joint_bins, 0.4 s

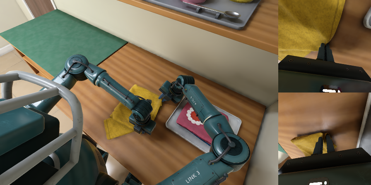R joints 100 34 -108 80 -62 63 42, 550 -114 830, 4 40 -91, -7 -91 -41, 13. L joints 102 -4 -102 95 100 -77 93, 342 -104 814, 2 0 -100, -7 -100 0, 4. Torso joints 250. Base. Camera 105 -229 1492, 51 30 -81, 49 -87 -1

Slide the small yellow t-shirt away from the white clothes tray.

129 128 129 128 128 129 129 17 128 128 128 128 128 128 128 5 128 128 128 128
